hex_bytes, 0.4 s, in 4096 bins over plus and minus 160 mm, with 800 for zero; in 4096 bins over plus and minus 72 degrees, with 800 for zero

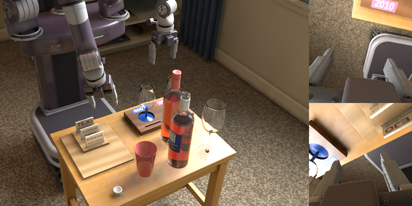R -146 808 1061, 15 96 24, -98 17 -5, 72. L 72 758 1325, 0 100 0, -84 0 -54, 94. Base. Camera 1416, 3 60 80, 100 -5 0

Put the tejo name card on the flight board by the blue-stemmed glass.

984A9C7F28C9799B885098018047FE800800800000800800800
